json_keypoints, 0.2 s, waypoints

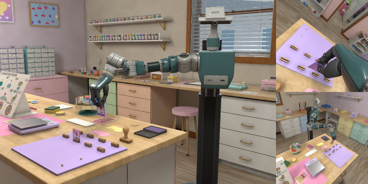R 566 -530 183, 0 -1 -100, 82 -58 1, 0, tips 14 39 124, 23 50 125, 6 52 124, -10 40 61, -21 40 55. Base. Camera 1809 -99 459, -97 -20 -16, -20 98 0
{"arm": {"points": [565.8, -528.8, 302.7, 557.7, -524.0, 182.6, 574.0, -535.6, 182.8], "thumb": [14.4, 38.6, 123.9], "index": [23.5, 50.1, 125.5], "middle": [5.6, 51.6, 124.4], "ring": [-9.9, 40.0, 60.9], "little": [-20.7, 39.6, 54.7]}, "base": [0.0, 0.0, 0.000]}

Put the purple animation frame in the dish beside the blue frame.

{"arm": {"points": [517.8, -557.4, 308.8, 508.5, -550.5, 188.9, 521.4, -565.8, 188.7], "thumb": [16.7, 51.7, 119.1], "index": [21.5, 42.7, 122.5], "middle": [5.3, 45.5, 121.4], "ring": [-9.9, 40.2, 58.7], "little": [-20.8, 39.7, 52.9]}}
